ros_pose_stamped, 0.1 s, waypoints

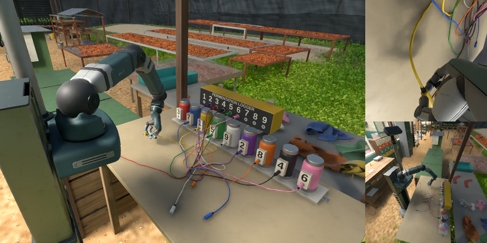R 377 318 918, -73 15 -66, 15 -91 -37, 0, tips 18 34 105, 19 57 107, 6 40 64. Base. Camera 5 -672 1540, 46 76 -46, 85 -52 0
pose: {position: {x: 0.3767, y: 0.3181, z: 0.9175}, orientation: {x: -0.900, y: -0.147, z: 0.384, w: 0.145}}
gripper: {position: 0.0000}
thumb: {thumb_x: 0.0181, thumb_y: 0.0343, thumb_z: 0.1053}
index: {index_x: 0.0193, index_y: 0.0574, index_z: 0.1071}
middle: {middle_x: 0.0058, middle_y: 0.0401, middle_z: 0.0637}
base: {forward: 0.0000, left: 0.0000, turn_left: 0.000}

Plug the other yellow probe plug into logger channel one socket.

pose: {position: {x: 0.4027, y: 0.3198, z: 0.9304}, orientation: {x: -0.853, y: -0.267, z: 0.401, w: 0.201}}
thumb: {thumb_x: 0.0186, thumb_y: 0.0404, thumb_z: 0.1011}
index: {index_x: 0.0206, index_y: 0.0481, index_z: 0.1018}
middle: {middle_x: 0.0057, middle_y: 0.0400, middle_z: 0.0637}
base: {forward: 0.0003, left: 0.0000, turn_left: -0.001}
